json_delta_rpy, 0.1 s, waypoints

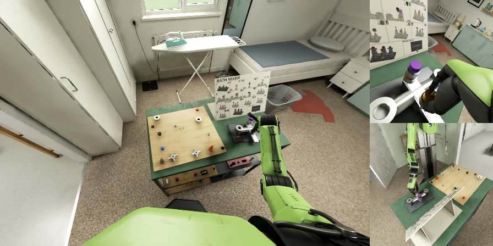R 603 -400 86, 9 8 -99, 64 -76 0, 15, tips 15 27 125, 16 70 126, 6 43 74, -10 40 65. Base. Camera 124 6 734, 60 5 -80, 9 -100 0

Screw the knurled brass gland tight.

{"arm": {"position": {"x": -0.2, "y": 0.2, "z": 1.1}, "rotation": {"roll": 0.0, "pitch": -0.2, "yaw": 0.2}, "grip": 0.00, "thumb": {"thumb_x": 0.2, "thumb_y": 2.7, "thumb_z": -0.5}, "index": {"index_x": -0.5, "index_y": -6.8, "index_z": -0.5}, "middle": {"middle_x": -0.1, "middle_y": 0.1, "middle_z": -0.1}, "ring": {"ring_x": 0.0, "ring_y": -0.2, "ring_z": 0.5}}}
